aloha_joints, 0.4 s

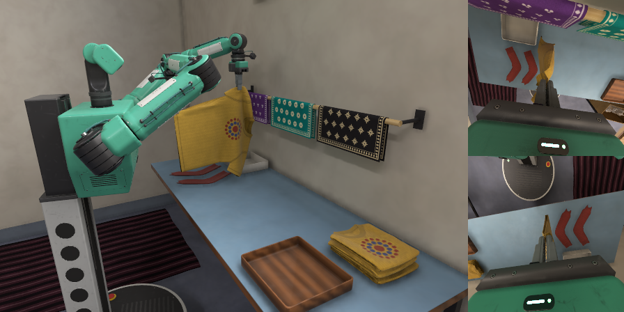R joints 122 -11 -79 90 -59 93 -89, 319 211 405, 0 0 -100, -25 97 1, 4. L joints 132 37 -111 73 120 -105 49, 629 290 486, 0 -1 -100, 25 -97 1, 3. Torso joints 614. Base. Camera 278 -1190 637, 20 93 -31, 98 -22 -3
[2.305, 0.639, -1.935, 1.274, 2.097, -1.832, 0.852, 0.03, 2.124, -0.197, -1.372, 1.577, -1.028, 1.628, -1.546, 0.03, 0.614, 0.000, 0.000, 0.000]

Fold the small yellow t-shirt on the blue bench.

[2.257, 0.573, -1.946, 1.283, 2.106, -1.751, 0.904, 0.01, 2.069, -0.086, -1.417, 1.722, -1.065, 1.585, -1.539, 0.00, 0.614, 0.000, 0.000, 0.000]
